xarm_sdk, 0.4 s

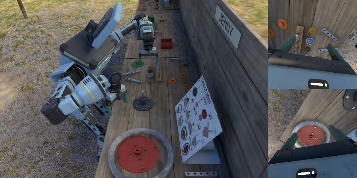R 399 -330 1075, 0 0 -100, 34 94 0, 110. L 409 219 1028, 0 -1 -100, -96 -27 0, 109. Base. Camera 808 -1012 1811, -32 72 -62, 94 34 -8
right.set_servo_cartesian([399.1, -330.1, 1075.3, -179.8, 0.1, 160.2])
right.set_gripper_position(850)
left.set_servo_cartesian([408.5, 218.7, 1027.9, 180.0, -0.3, -74.3])
left.set_gripper_position(846)
base.move(0.0, 0.0, 0.0)

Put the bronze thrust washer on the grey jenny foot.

right.set_servo_cartesian([399.2, -330.0, 1075.1, -179.8, 0.0, 160.1])
left.set_servo_cartesian([408.4, 218.5, 948.7, 179.9, -0.3, -74.3])
left.set_gripper_position(399)
base.move(-0.2, 0.0, 0.0)
